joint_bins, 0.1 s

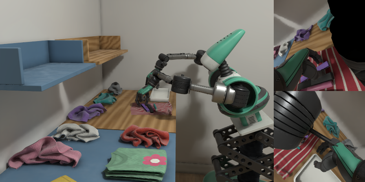R joints -16 122 52 105 103 -66 26, 590 -239 106, -16 -4 -99, 95 25 -17, 30, tips 15 24 124, 24 69 125, 7 69 125, -10 41 66, -21 39 60. L joints 123 -6 -95 64 64 -91 92, 652 -110 22, -2 0 -100, -92 -39 2, 27, tips 15 -26 124, 24 -68 125, 6 -68 126, -10 -40 67, -22 -39 59. Torso joints 57. Base. Camera 437 1544 511, 15 -96 -23, -99 -15 0

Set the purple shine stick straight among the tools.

128 128 128 128 128 128 128 79 128 128 128 128 128 128 128 128 128 128 128 128 128 128 128 124 128 133 129 120 125 128 72 128 128 128 128 128 128 128 128 128 128 128 128 128 128 128 128 128 128 128
